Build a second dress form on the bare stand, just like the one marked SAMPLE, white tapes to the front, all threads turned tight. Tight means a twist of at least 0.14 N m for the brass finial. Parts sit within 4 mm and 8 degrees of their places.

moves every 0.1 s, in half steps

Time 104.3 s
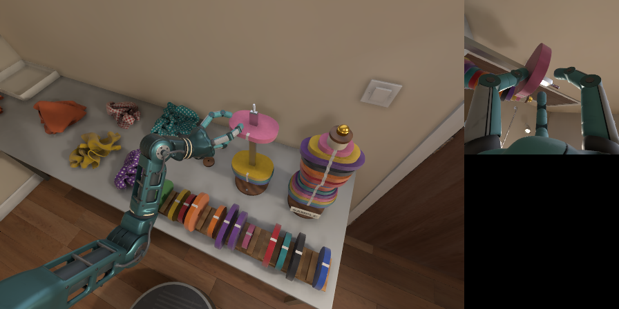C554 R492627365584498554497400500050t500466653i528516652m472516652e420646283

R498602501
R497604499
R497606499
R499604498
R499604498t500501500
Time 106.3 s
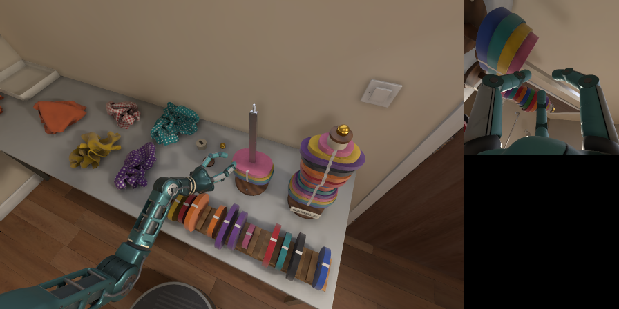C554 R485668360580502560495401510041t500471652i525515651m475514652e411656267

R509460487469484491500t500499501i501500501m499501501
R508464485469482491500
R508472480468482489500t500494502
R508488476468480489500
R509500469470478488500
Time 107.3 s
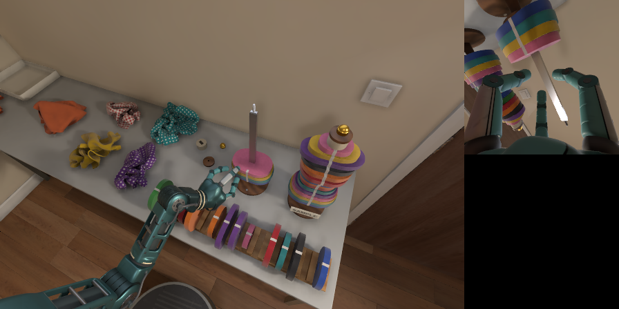C554 R488666345557527577465423553043t500470652i526515652m475515653e413659259

R500522451471476490500
R498522450471478490500
R497524448471478490500
R496522446471476490500
R495524445471476490500
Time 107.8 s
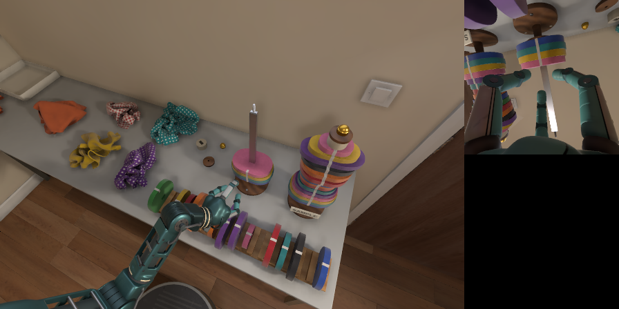C554 R487672332544543579446442561043t500470652i526515652m475515653e411661251

R492522444469478491500
R491522442470478493500
R489522441470476493500
R487522437470476493500
R487520437470476493500
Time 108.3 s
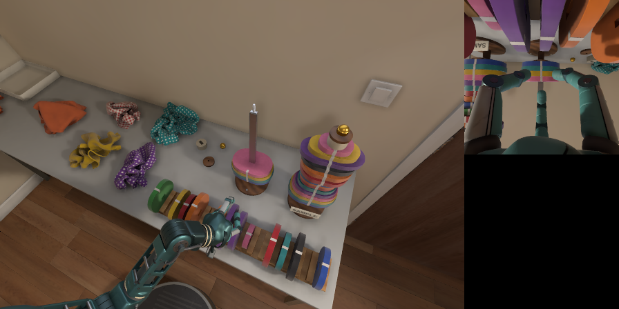C554 R484678317531561573430463561043t500470652i526515652m475515653e408662245

R486520436470476493500
R485518434470476493500
R485518434470478493500
R489518441468478494500
R494518452468480494500
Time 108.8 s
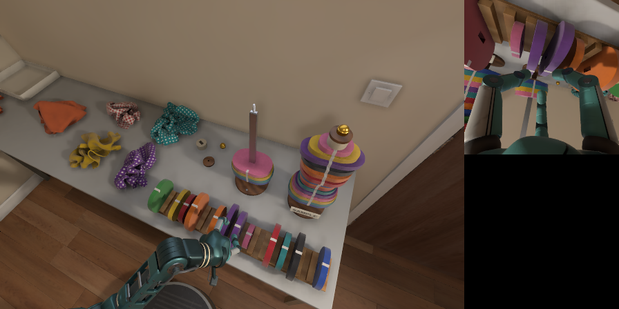C554 R481684300522577560416483552043t500470652i526515652m475515653e404663240

R501518470471482492500
R507518488475486490500
R509514500480490492500
R508508503487494495500
R504504503
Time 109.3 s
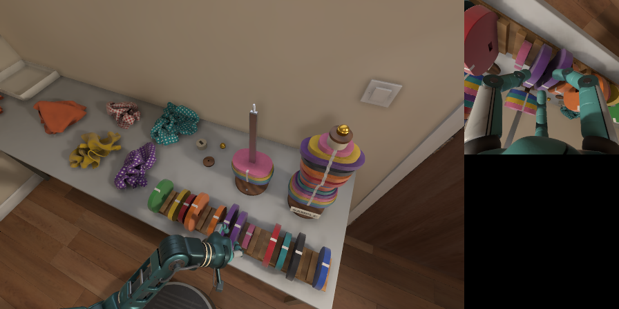C554 R482688296521587545410499544043t500470652i526515652m475515653e405663241

R503502501
hold
hold
hold
R501504502
R503510505
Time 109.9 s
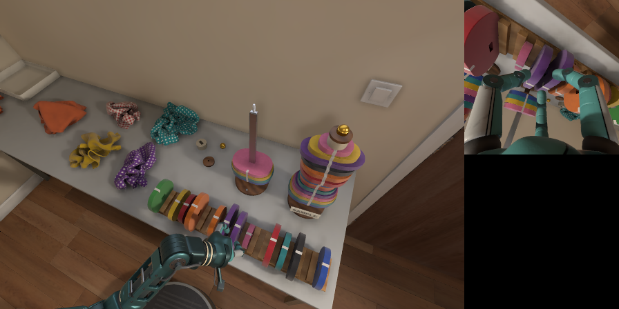C554 R482688296521587545410499544043t500470652i526515652m475515653e405663241

R504518509
R506524513
R504528513
R504526512
R504520509
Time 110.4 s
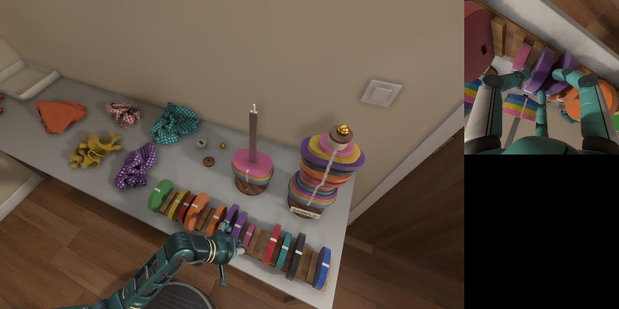C554 R483693299521587545410499544043t500470652i526515652m475515653e405663242

R503514505
hold
hold
R500502500
hold
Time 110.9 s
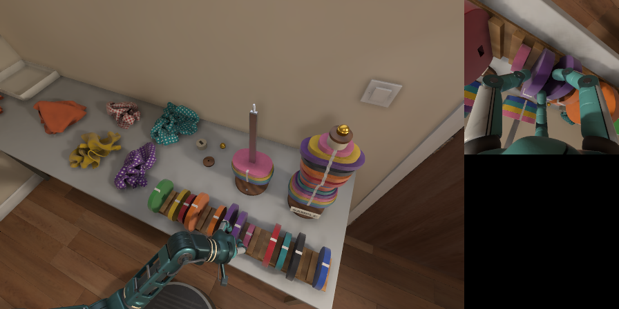C554 R484696299521587545410499544043t500470652i526515652m475515653e405662242

Rt500503500i498499500m503498500
Rt500505500i496498500m505497500
hold
Rt500505500i496498500m505497500
Rt500505500i496498500m505497500
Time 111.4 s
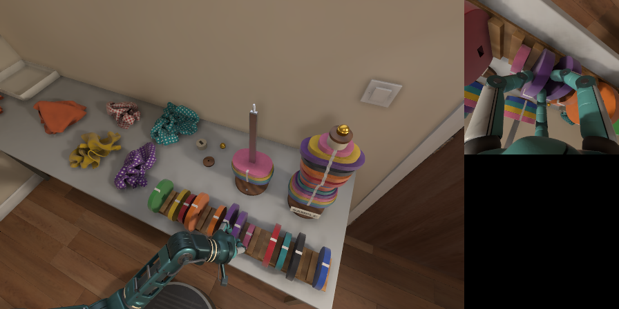C554 R484696299521587545410499544033t500476652i522513652m479512653e405662242

Rt500505500i496498500m505497500
Rt500499500i496498500m501499499
Ri496497500
Ri495497500m500500499
Ri495497500
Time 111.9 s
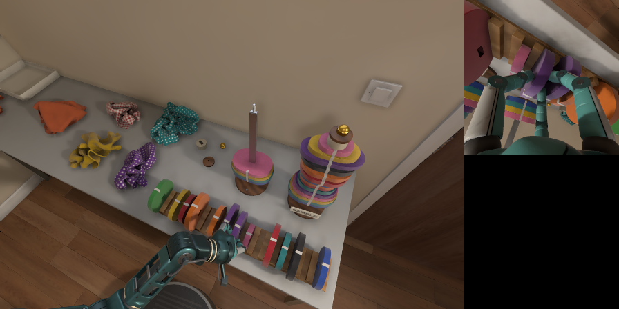C554 R484696299521587545410499544028t500475653i518510653m481511652e405662242

Rt500502499i498499499m501499500
Rt500508497i493496496m508495497
Rt500514494i486492491m515491492
Rt500516493i482490489m518490490
R500498500m514492491
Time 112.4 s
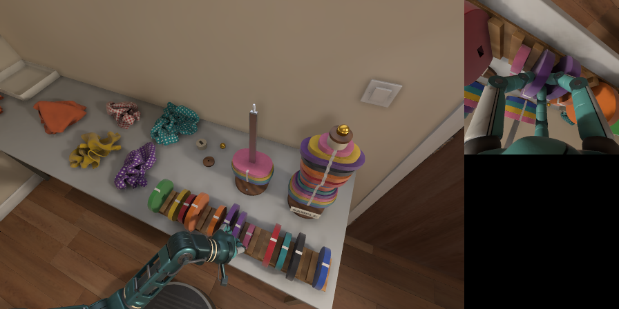C554 R484696299521587545410499544016t500478652i512507650m488507649e405662242

R500490500t500515493i486492492m511493494
R500480500i489492493m509494495
R501464502t500515494i489492494m508494496
R502450504503500501500i489492494m508494496
R502432508511504504500i489492494m508494495
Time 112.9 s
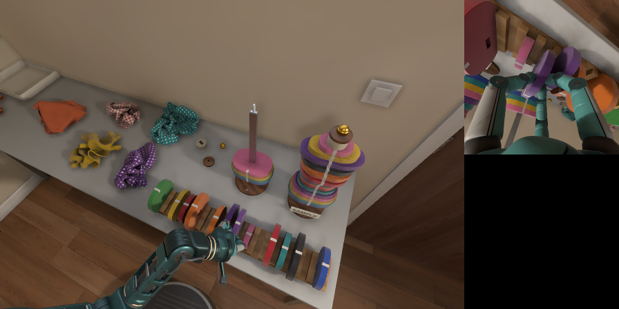C554 R484688300521586546410498544014t500480652i511506650m489506650e407662243

R504422512517508507500i489491493m508493494
R506414517525514510500i490491493m508493494
R508412521529516513500i490491493m508493495
R508414525532518511500i490491493m507493495
R508418534534520510500t500515493i490490493m507493495
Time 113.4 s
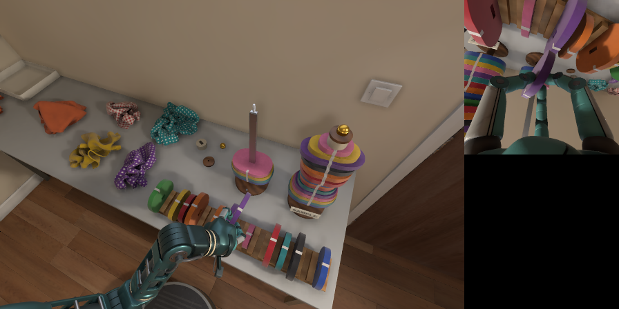C554 R486666306521575563418479553014t500480652i511506650m489506649e416660249

R506426544533522508500i490490493m507493495
R505434551533520508500i491490493m507493495
R506440553534520506500i491490493m507492495
R506442553534522506500i491489493m507492495
R503442552534522506500i491489493m506492495
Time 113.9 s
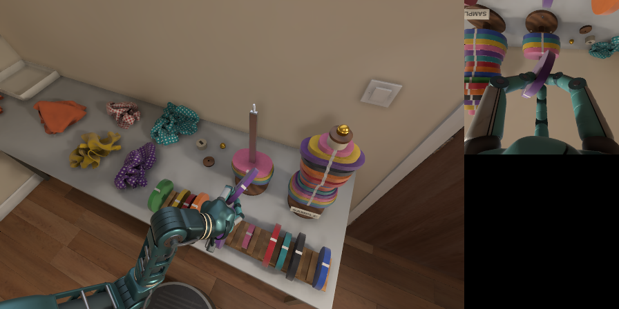C554 R487649319531555577431458558014t500480652i511506650m489506649e422658255

R502442550535522507500i491489493m506492495
R502440546535520507500i492489493m506492495
R501440544535520507500t500515492i492489493m506492495
R500442540536520509500i492489493m506492495
R497442539534520510500i492489494m506492496
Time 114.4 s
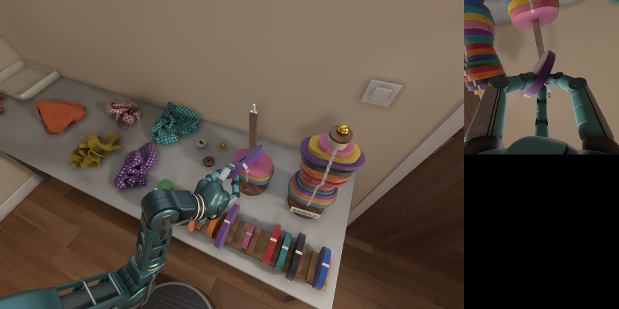C554 R488633331543533584445435553014t500480651i511506650m489506649e424655262

R495442536534520510500t500514493i492488494m506492496
R496442533535520512500i492488494m505492496
R494444529533518513500t500515493i492488494m505492496
R494444528533518513500i492488494m505492496
R492446524533518513500i492488494m505492496
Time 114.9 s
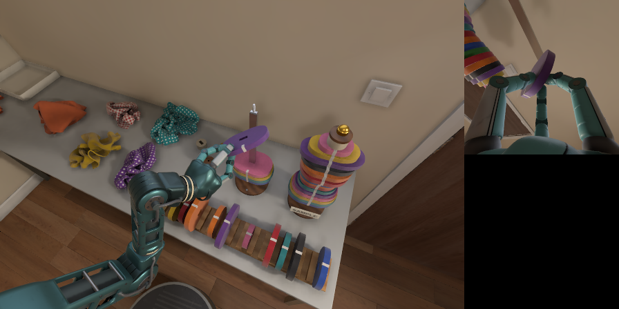C554 R487619338554515583460418541014t500480651i511506650m489506650e426651270

R491448522534518515500i492488494m505491496
R491450518534518515500i493488494m505491496
R491452518532518515500i493488494m505491496
R494456523531518518500i493487494m505491496
R501460533529520519500i493487494m504491496
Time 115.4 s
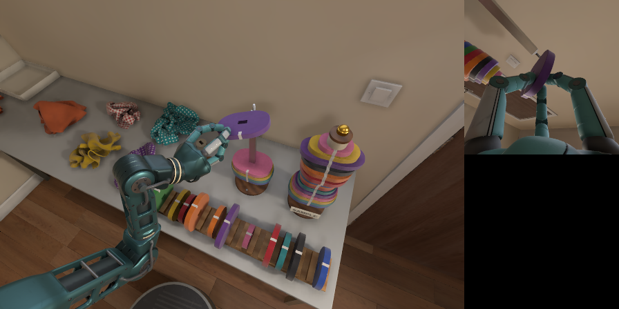C554 R486605344567500574480404518014t500480651i511506650m489506650e426647277

R512470552527522518500i493487494m504491496
R520476568523524520500i493487494m504491496
R529482577519524520500i493487493m504491496
R530484574514522520500i493487493m504491496
R524490557510516515500i493487493m504491496
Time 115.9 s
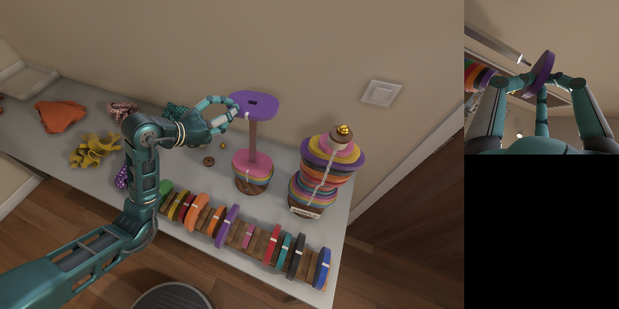C554 R492600361581501558499400503014t500480651i511506650m489506650e427636292

R514494538506510508500i494487494m503491497
R508498516504506503500i494487494m503491497
Ri494487494m503491496
R500498500i494487494m503491496
Ri494487494m503491496
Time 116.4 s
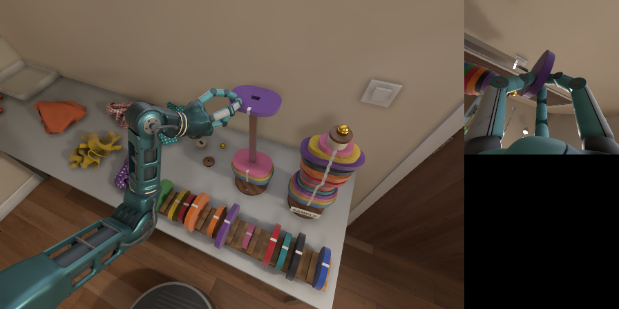C554 R494600364583502555501400501014t500480651i511506650m489507649e427633295

Ri494487494m503491497
Ri494487494m503491497
Rt500515492i494487494m502491497
Ri494487494m503490497
Ri494487494m502490496
R499502503t500515493i494487494m502490497
